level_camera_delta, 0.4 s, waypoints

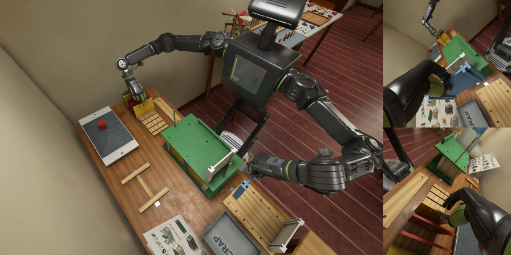R -282 787 759, 2 100 0, 64 -1 -76, 16, tips 15 31 125, 23 62 125, 6 63 125, -10 40 66, -21 39 60. L 245 570 210, -11 99 -8, 65 1 -76, 1, tips 15 -38 124, 24 -54 125, 6 -54 125, -10 -42 56, -22 -42 51. Base. Camera 939, 3 82 57, 100 -4 0

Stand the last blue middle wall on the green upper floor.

R500500500500500500501t500500500i500500500m500500500r500500500l500500499 L437444564500500500499t501487495i498507497m500506497r500500500l501500501
